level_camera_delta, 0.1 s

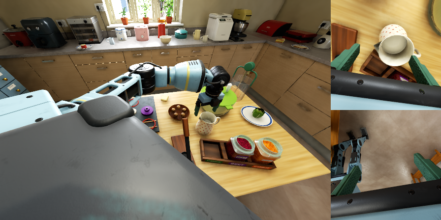R 503 269 -209, -15 97 -17, 74 0 -67, 110. L 220 441 414, 0 100 -1, 96 0 28, 102. Base. Head 42 46. Camera 620, 0 72 69, 100 0 0

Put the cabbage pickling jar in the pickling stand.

R500500500500500500500 L448499515500497501500 E500500
